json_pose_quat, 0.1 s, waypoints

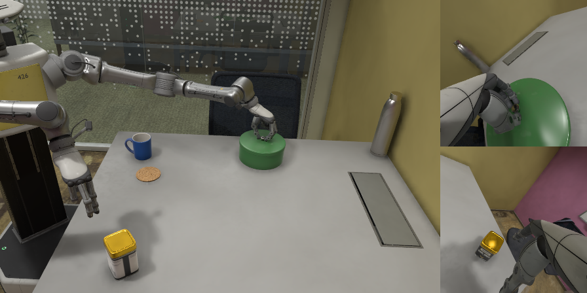R 699 -35 233, 2 1 -100, 99 -15 2, 104, tips 9 -10 133, 25 108 136, 7 112 135, -11 44 71. L 660 767 103, 3 -3 -100, -83 -56 0, 18, tips 16 -35 132, 26 -68 134, 6 -70 133, -11 -45 64. Camera 1502 -315 906, -60 59 -53, 69 73 3
{"right": {"position": [0.699, -0.035, 0.233], "rotation": [0.003, 0.758, 0.652, 0.009], "gripper": 0.104, "thumb": [0.009, -0.010, 0.133], "index": [0.025, 0.108, 0.136], "middle": [0.007, 0.112, 0.135], "ring": [-0.011, 0.044, 0.071]}, "left": {"position": [0.660, 0.767, 0.103], "rotation": [0.009, 0.883, -0.468, 0.019], "gripper": 0.018, "thumb": [0.016, -0.035, 0.132], "index": [0.026, -0.068, 0.134], "middle": [0.006, -0.070, 0.133], "ring": [-0.011, -0.045, 0.064]}}

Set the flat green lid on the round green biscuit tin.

{"right": {"position": [0.702, -0.032, 0.231], "rotation": [0.004, 0.758, 0.652, 0.006], "index": [0.025, 0.112, 0.135]}, "left": {"position": [0.661, 0.764, 0.073], "rotation": [0.016, 0.884, -0.466, 0.014], "gripper": 0.069, "thumb": [0.011, -0.007, 0.134], "index": [0.024, -0.095, 0.135], "middle": [0.007, -0.091, 0.135], "ring": [-0.011, -0.044, 0.071]}}
